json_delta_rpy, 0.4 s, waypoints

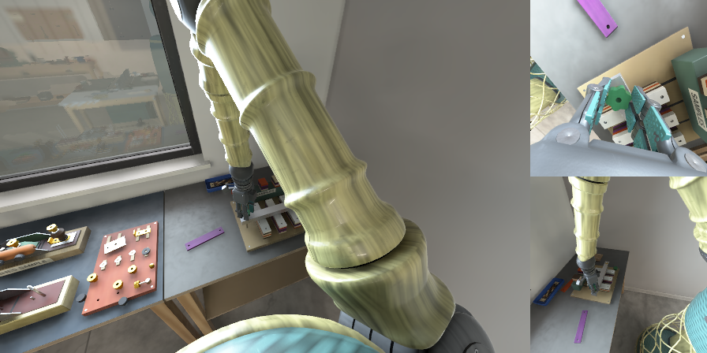R 629 -283 111, 0 0 -100, 54 -84 0, 36. Base. Camera 122 -48 757, 65 -43 -63, -55 -83 0

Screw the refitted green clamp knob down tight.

{"arm": {"position": {"x": 0.8, "y": 0.5, "z": 1.7}, "rotation": {"roll": 0.0, "pitch": 0.1, "yaw": -50.2}, "grip": 0.23}}
